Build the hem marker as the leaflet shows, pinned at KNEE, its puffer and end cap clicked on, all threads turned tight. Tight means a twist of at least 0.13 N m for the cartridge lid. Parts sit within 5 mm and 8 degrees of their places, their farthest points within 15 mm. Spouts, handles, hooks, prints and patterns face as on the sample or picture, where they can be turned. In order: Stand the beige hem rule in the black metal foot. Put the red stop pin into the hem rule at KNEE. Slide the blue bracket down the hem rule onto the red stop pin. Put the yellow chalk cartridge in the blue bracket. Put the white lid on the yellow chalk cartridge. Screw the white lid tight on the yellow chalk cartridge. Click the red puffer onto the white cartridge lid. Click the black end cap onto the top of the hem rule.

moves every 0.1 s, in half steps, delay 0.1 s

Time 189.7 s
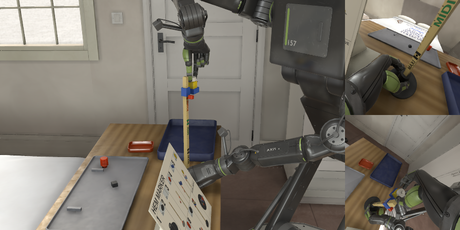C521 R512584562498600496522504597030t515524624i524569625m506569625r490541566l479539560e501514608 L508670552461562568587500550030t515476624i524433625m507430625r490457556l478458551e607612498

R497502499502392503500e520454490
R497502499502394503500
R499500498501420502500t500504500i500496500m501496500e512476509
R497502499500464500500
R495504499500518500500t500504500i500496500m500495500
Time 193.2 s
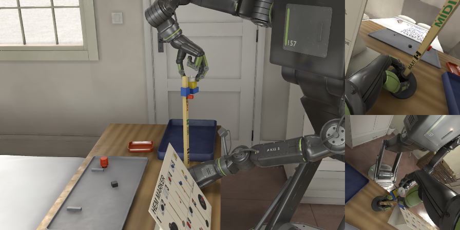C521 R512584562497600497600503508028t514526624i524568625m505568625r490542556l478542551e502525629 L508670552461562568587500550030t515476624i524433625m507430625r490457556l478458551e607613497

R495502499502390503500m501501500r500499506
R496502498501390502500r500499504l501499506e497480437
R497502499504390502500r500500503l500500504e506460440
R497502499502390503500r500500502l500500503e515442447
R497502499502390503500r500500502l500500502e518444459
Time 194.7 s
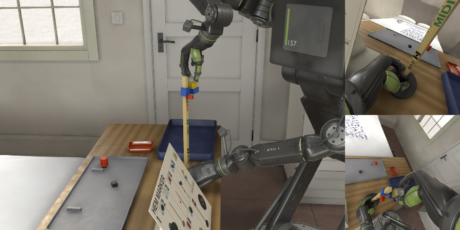C521 R513584562498600496450503587022t514526624i524564626m506563626r490540566l479539559e504509608 L508670552461562568587500550030t515476624i524433625m507430625r490457556l478458551e606613497

R495504503498610497500t503519495i499492498m499493497r500500497l501500497
R495504503498610497500i499491498m500492497r500500497
R495504503498610497500i498490497r500500497l501501497e499504522
R494506501498610497500t504517495r500500497
R494506501496610498500m499491496r500500497l500500498
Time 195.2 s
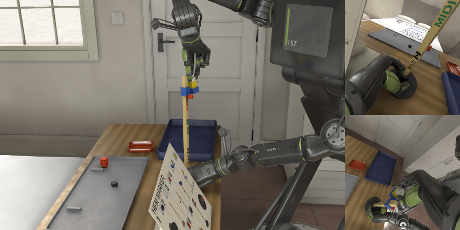C521 R513584562497600497549504587019t512529624i524563625m506564625r490540561l479539556e502513609 L508670552461562568587500550030t515476624i524433625m507430625r490457556l478458551e606613497

R496502500500496500500t508518495r500501497l500500498e503490493 L496504500
R496502500
hold
Rr499501498l500501499 L497504502
hold
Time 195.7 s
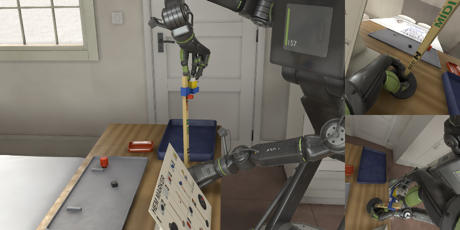C521 R513584561497600497564504576019t514529624i524563625m506563625r490541558l479540553e502513611 L508670552461562568587500550030t514476624i524433625m507430625r490457556l478458551e606612497

Rr500501499l500501499
R496504500499510498500t505523492i498489496m500489496r500502499l500501499
R494504501498522497500
R493504504498538497500
R495504503499552498500
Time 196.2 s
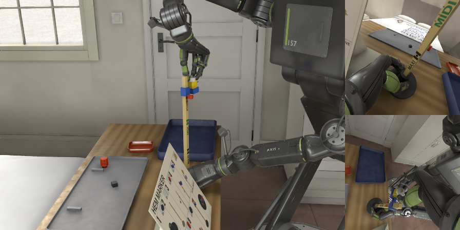C521 R512584562498600497570504571019t513529624i524563625m506563625r490543556l478542551e502514612 L508670552461562568586500550030t514476624i524433625m507430625r490457556l478458551e606612497

R495506503499556498500t508523492
R495506503499552498500
R495504503499536498500t512523492m500488495
R496504500
R496504500500504500500i499493498m499486494 Lt504469488i497518494m499517494
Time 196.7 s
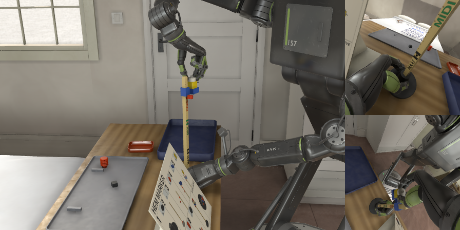C521 R512584562498600497593503536018t512529624i523560624m506565626r490543556l478542551e502516620 L508670551461562568586500550030t514475624i524433625m507430625r490457556l478458551e606612497

Rt502521493m499485494
Rt495503500i500499501m500496500
Ri500498500m500502502
Rt497500500i500497499m500501501
Rt497498501i500499500m500501501
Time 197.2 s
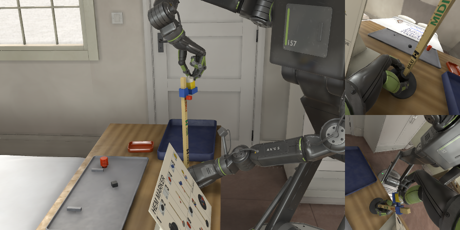C521 R512584562498600497594503534000t519545620i523556624m506554622r490543556l478542551e502516621 L508670552461562568587500550030t514476624i523433625m506430625r490457556l478458551e606612497

R495502496t498503499i499494498m500497499
R495494496t498506498i499493498m500495498
R495486499t499506498i499493498m500495498 L496506498
R495484499t498499500i500499499m500501500r500499502l500499501
R495486499t498485503i501510501m500512502r500498506l500499503
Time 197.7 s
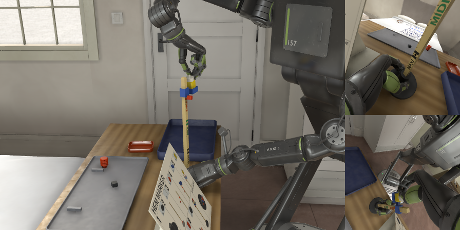C521 R512583562498600497594503534000t518546620i523555624m506553623r490543556l478542551e502515621 L508670553461562568587500550030t514476624i523433625m506431625r490457556l478458551e606612497

Rt498477504i501517501m500518503r500499506l501497506 L495506496
R496500498t498478503m500516502r500499504l501498507
Rt499488502r500500502
Rr500500502l500500502
Rt500499500i500501500r500500502l500500501
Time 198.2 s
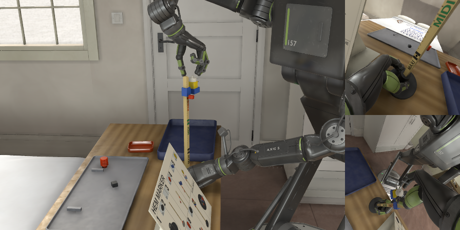C521 R512580562498600497594503534035t515522624i524572625m506572625r490541562l479539559e503514621 L508670552461562568587500550030t515477624i523433625m506431625r490457556l478458551e606612497

Rr500500502
hold
Rr500499501
R496506498r500499501 L497506499
R498510497 L498508501
R500512496
R498512497
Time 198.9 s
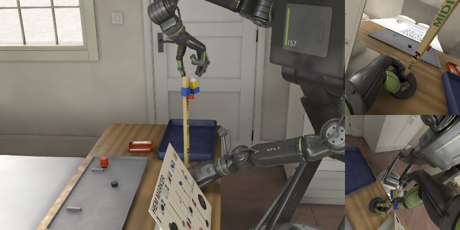C521 R513581562498600497594503534037t515521624i524573625m506573625r490540566l478539559e503515620 L508670552461562568587500550030t515477624i523433625m506431625r490457556l478458551e606612498

R496512498
R496514500
R496514500
R496512500
hold
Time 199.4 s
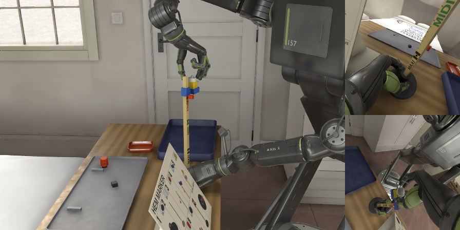C521 R513583561498600497594503534037t515521624i524573625m506573625r490540566l478539559e502516620 L508670552461562568587500550030t515477624i523433625m506431625r490457556l478458551e607613498

R497504499
hold
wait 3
R495504499t500505500i500496500m500495500
R495506499
R496506500i500496500m500495500
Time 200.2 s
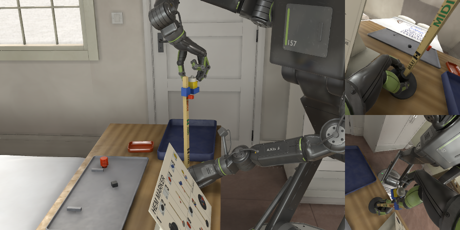C521 R513584561498600497594503534032t515524624i524571625m506570625r490540566l478539559e502516620 L508670552461562568587500550030t515477624i523433625m506431625r490457556l478458551e607613498

Rt500504500i500496500m500495500
Ri500496500m500495500
Rt500504500i500496500m500495500
Rt500499500i500496500m500501500
Ri500495500
